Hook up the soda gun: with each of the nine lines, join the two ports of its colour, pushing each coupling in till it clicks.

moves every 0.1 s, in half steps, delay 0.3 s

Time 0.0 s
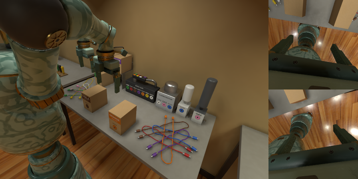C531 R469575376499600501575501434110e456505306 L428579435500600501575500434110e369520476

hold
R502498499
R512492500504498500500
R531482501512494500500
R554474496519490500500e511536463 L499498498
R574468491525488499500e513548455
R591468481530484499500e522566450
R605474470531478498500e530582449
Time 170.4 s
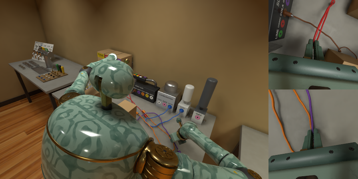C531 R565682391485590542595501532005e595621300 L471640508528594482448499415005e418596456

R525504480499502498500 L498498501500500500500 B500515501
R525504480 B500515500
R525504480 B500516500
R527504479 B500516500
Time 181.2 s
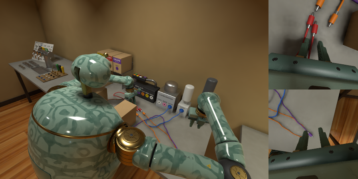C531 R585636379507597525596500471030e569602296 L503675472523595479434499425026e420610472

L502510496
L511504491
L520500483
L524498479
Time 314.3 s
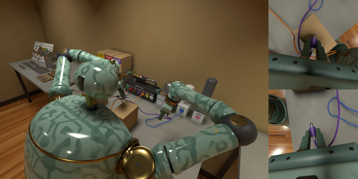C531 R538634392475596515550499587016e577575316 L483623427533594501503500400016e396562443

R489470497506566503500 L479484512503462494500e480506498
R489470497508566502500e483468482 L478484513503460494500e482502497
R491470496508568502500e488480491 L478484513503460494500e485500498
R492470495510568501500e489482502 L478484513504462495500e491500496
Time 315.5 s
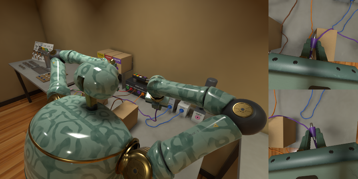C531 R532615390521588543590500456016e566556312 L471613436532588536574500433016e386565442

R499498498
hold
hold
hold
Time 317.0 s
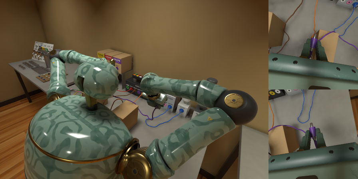C531 R531613390531586540579500439016e563553316 L470613437530587540579500439016e386565441

R532510581 L534510577
R529508576 L534510573
R524506565 L528508563
R515504545501500502500 L518504543
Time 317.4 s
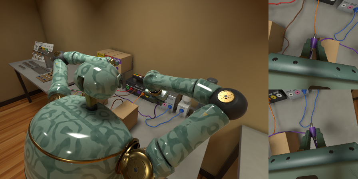C531 R536614402531587539579499439016e564556324 L475614448530587539579500439016e389569445

R509502527 L513500525
R504498511 L506498510502498499500
L501498502
R499498498
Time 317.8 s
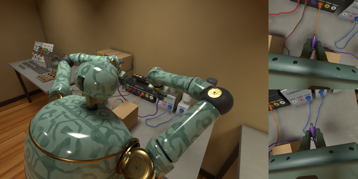C531 R541616416530587539579500439016e563561333 L481616462530587539579500439016e394573448

hold
R497500499 L497500499
R494504501 L494504501
R488510507 L487510505
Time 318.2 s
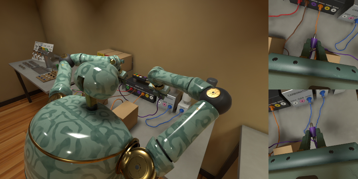C531 R542616418530587540579500439016e563561334 L482616464530587540580500440016e394573448

R478522513 L479522512
R469532518501500497500 L469532518500502500500
R460540523 L459540524
R456544528 L454546525
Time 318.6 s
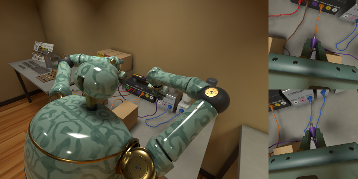C531 R540618419530587539579500439016e563561336 L480618465530587540580500440016e393574448

R460542526 L459544524
R466534520 L466536520500500500500
R475524513 L475524513
R485514506 L485512506
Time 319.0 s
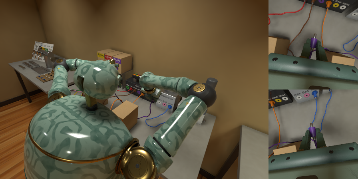C531 R531628425531587539579499439016e558563345 L472628470531587540579500439016e384582449

R494506501 L492506502
hold
hold
hold
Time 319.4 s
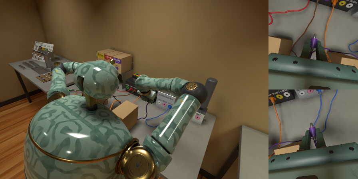C531 R527632428531587540579500439016e555566351 L467632473531587540579500439016e379587448

B501503500
R500498500 B503511500
B507522500
B511534501
B514544501
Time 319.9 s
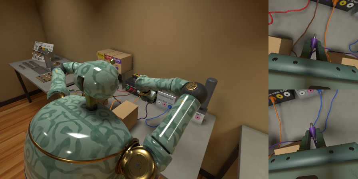C531 R527633428530587540579500439016e554566352 L467633473531587540579500439016e378587448

R497500502 B516552501
B517557500
B518560500
B518560501
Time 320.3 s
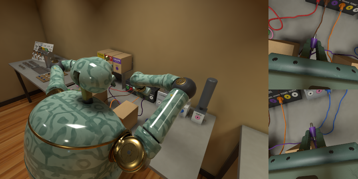C531 R518632440530587540580500439016e546566364 L459633485530587540580500439016e370587460

B518558501
B516553501
B514546501
B511536501
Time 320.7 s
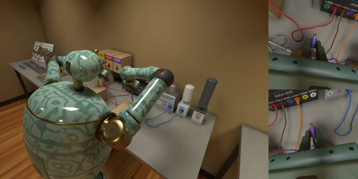C531 R502633462530587540580500439016e530566386 L442633507530587540580500440016e354587482

B508526500
L502496496 B505515500
hold
hold
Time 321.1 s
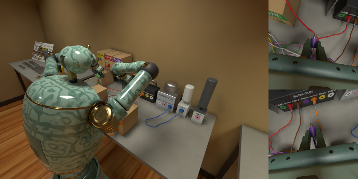C531 R489633480530587540580500440016e517566404 L429633525531587540580499440016e341587499

hold
hold
hold
hold
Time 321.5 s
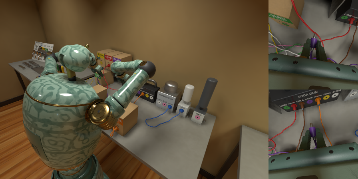C531 R487633483530587540580500440016e515566407 L427633528530587540580500440016e339587502

hold
hold
hold
R503508505 L506496503
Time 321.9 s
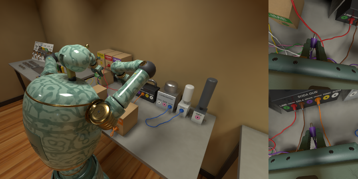C531 R487633483530587540580500440016e515566407 L427633528530587540580500440016e339587502

R508520514 L515492510498500501500
R517540525 L527488519497500502500
R523558535502500499500 L536484525498502504500
R528572546 L545482534498502504500
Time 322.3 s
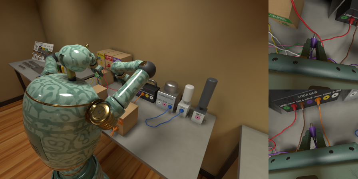C531 R487633483530587540580500440016e515566407 L428632529530587540580500440016e339587502

R532578553502502499500 L550480538498502504500
R532578551 L552482541497500502500
R532572546 L551488542497500502500
R530564543 L544494539
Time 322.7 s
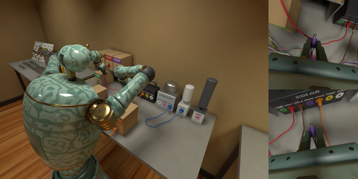C531 R492645491531586540580500439016e516576413 L435629534528588537579500439016e349584505

R528556539 L538498536
R525546534 L528500532500500500500
R520536525 L520504525
R513524518502500499500 L515504517
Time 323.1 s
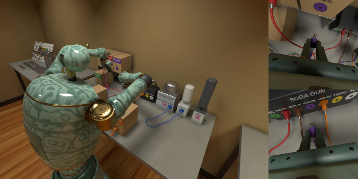C531 R499662502531586539579500439016e515590419 L447627543527590534579500439016e362582507

R509514511 L509502511
R505506504 L503500505
hold
L499498498
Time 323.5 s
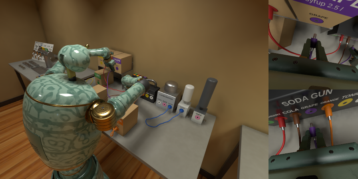C531 R503670508531586540579500439016e512599422 L452628549526590534579500439016e369583508

hold
R503498501
R511496507502500499500
R521496511
R519498512
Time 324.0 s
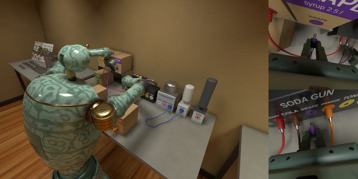C531 R504671509531586540579500439016e512600423 L452628550527590534579500439016e370584508

R514498512
R510498513
R507498512
R509498511
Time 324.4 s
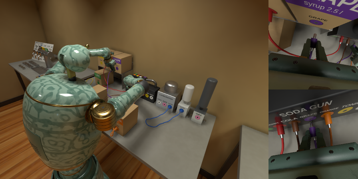C531 R508671511531586541579500439016e512601423 L452628550527590534579500439016e370584508

R509498511
hold
R503498505
hold
